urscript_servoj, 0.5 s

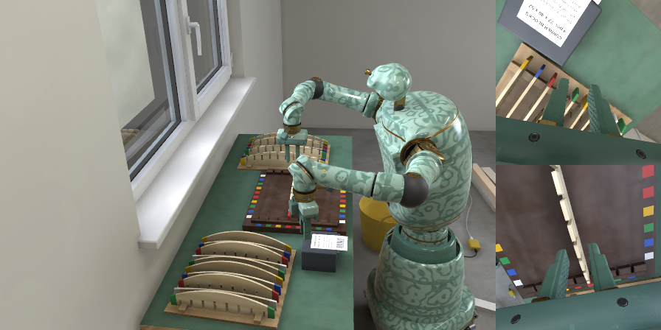R joints 125 19 -95 92 -109 109 -41, 533 -51 169, 0 1 -100, 98 -21 0, 25. L joints 137 67 -112 91 141 -118 74, 534 439 165, -1 1 -100, -20 98 1, 25. Torso joints 164. Base. Camera 654 1621 1001, 3 -89 -45, -100 0 -6
servoj([2.1772, 0.3393, -1.6546, 1.6119, -1.8997, 1.9093, -0.7175]) # right
rq_move(196) # right
servoj([2.3914, 1.1709, -1.9568, 1.5891, 2.4566, -2.0606, 1.2852]) # left
rq_move(197) # left
set_torso([0.164])
set_base([0.000, 0.000, 0.0000])

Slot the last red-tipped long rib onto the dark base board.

servoj([2.2170, 0.6596, -1.6808, 1.7753, -1.9269, 1.9613, -0.5245]) # right
servoj([2.3922, 1.1709, -1.9570, 1.5902, 2.4565, -2.0612, 1.2866]) # left
set_base([0.000, 0.000, 0.0001])
